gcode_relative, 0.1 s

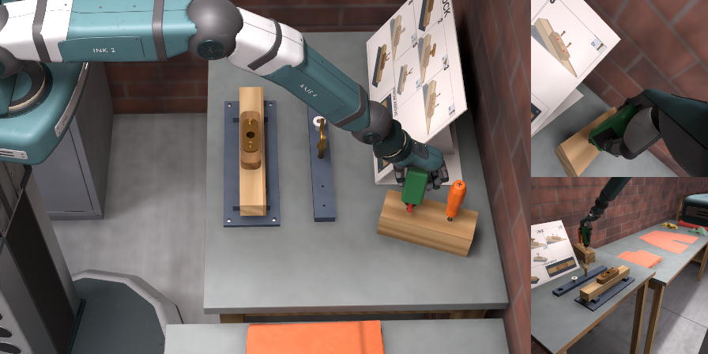R 770 131 174, 0 0 -100, 99 16 0, 37, tips 15 19 124, 23 73 125, 5 69 125. Camera 624 -888 1603, -9 56 -82, 99 15 0

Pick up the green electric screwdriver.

G91 G1 X0.0 Y0.1 Z10.5 A0.0 B0.0 C0.0 S22.4
